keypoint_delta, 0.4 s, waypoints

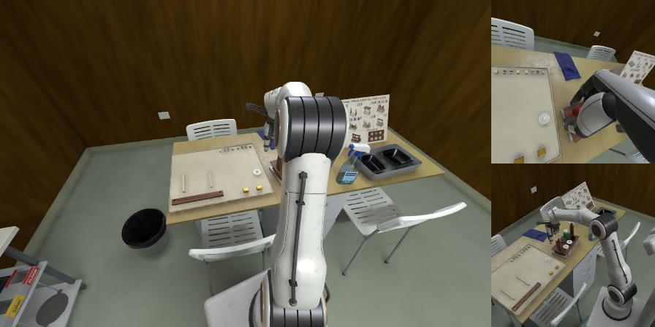R 113 587 749, -15 98 -11, 42 17 89, 20, tips 22 37 176, 22 96 178, 9 62 105, -14 57 94, -30 55 84. Base. Head -24 43. Camera 794, 0 69 72, 100 0 0

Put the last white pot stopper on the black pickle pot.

R430636485534511533539498522t500501500i500500500m499500499r500500499l500500500 B500500500 E500500
